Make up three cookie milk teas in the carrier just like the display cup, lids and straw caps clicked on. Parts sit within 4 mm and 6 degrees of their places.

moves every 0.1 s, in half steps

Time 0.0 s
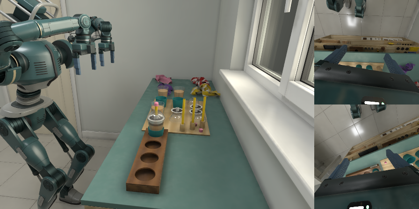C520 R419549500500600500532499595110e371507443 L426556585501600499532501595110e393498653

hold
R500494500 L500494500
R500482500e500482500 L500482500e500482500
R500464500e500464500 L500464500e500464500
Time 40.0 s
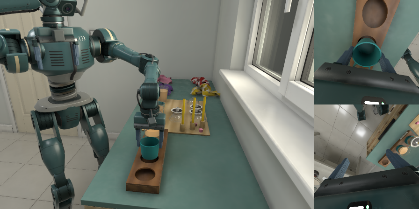C520 R415531439500600500576500565110e347490410 L494606428500600500401500513073e491541503

L500536500
L500526500
L500516500
L500506500
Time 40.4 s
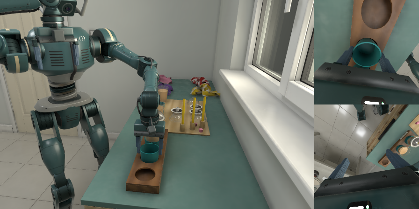C520 R415531439500600500576500565110e347490410 L494612428500600500401500513073e489544502

L500502500
hold
hold
L499504498
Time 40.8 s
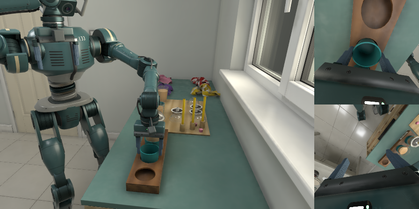C520 R415531439500600500576500565110e347490410 L494613428500600500401500513073e489545502

L497510499
L498510501
L500508500500500500515
L502506499
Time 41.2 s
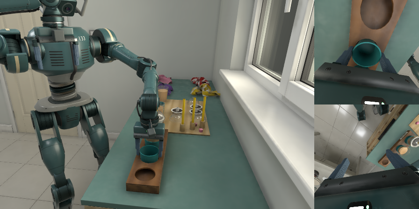C520 R415531439500600500576500565110e347490410 L494615428500600500401500513079e489545502

hold
L500500500
hold
hold
hold
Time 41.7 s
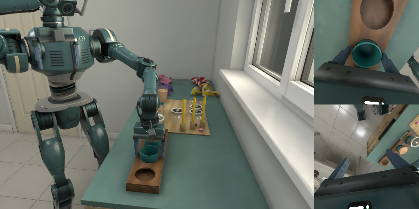C520 R415531439500600500576500565110e347490410 L494615428500600500401500513088e488546502

L500486500
L501470502
L501448509
L502430520
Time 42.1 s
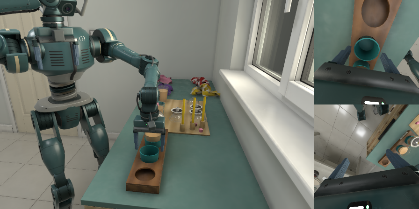C520 R415531439500600500576500565110e347490410 L494606429501600500401501513088e491543503

L506424545
L507430570500500500507
L510446587
L511456596
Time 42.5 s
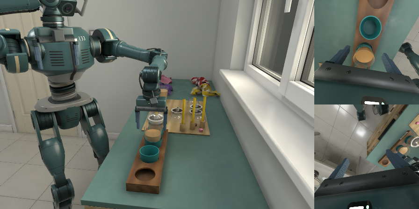C520 R415531439500600500576500565110e347490410 L496592445501600499401501513095e502536518

L510466599
L511470603
L512474605
L511478603
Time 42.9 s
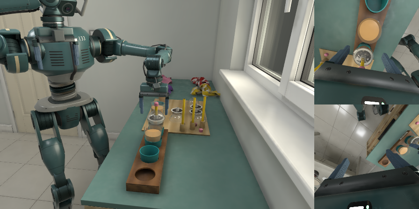C520 R415531439500600500576500565110e347490410 L499586467501600499401501513095e510533540

L510486606
L510494606
L512502605
L511506608
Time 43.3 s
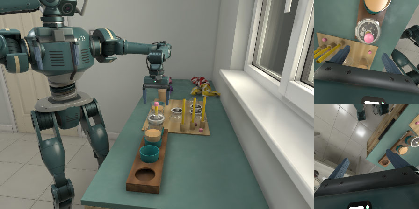C520 R415531439500600500576500565110e347490410 L501584491501600499401501513095e511531563

L510508606
L511506608
L512506605
L512506605501500502500
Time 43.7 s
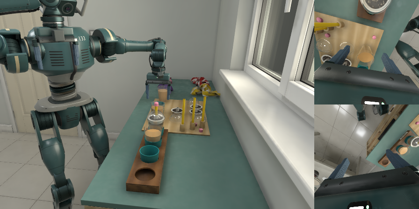C520 R415531439500600500576500565110e347490410 L504586514501600499401501513095e503528587

L511506603
L512506605e435478590
L511506603e428482585
L510506606
